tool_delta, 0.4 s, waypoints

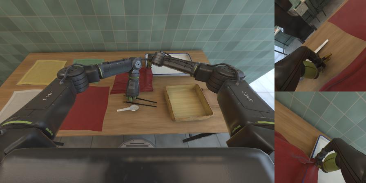R 88 532 574, -6 98 19, -1 -19 98, 0, tips 13 34 125, 23 46 124, 8 48 125, -10 43 56, -22 42 51. L -43 569 316, 1 100 0, 15 0 99, 0, tips 15 -43 123, 24 -51 125, 6 -50 124, -10 -43 56, -22 -42 51. Base. Head 0 57. Camera 585, 0 84 54, 100 0 0

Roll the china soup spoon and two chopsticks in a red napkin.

R500500500500500500501t503522492i498493497m497491495r500500500l500500500 L499500504t501492497i499504499m500503498r500500500l500500500 B500500500
